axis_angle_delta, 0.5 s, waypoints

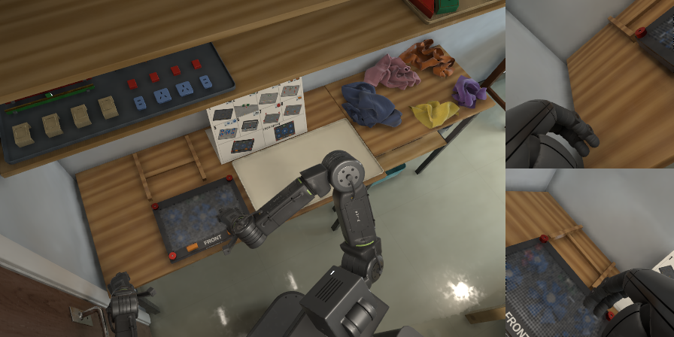R 460 -51 241, 0 1 -100, 97 -26 0, 60, tips 12 3 105, 20 76 106, 5 76 105, -9 34 56, -18 32 50. L 599 281 125, 0 0 -100, -97 26 0, 38, tips 13 -14 104, 20 -64 105, 5 -65 105, -8 -34 56, -18 -33 50. Base. Camera 192 220 1362, 27 -38 -88, -77 -64 4

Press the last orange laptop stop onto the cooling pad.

done
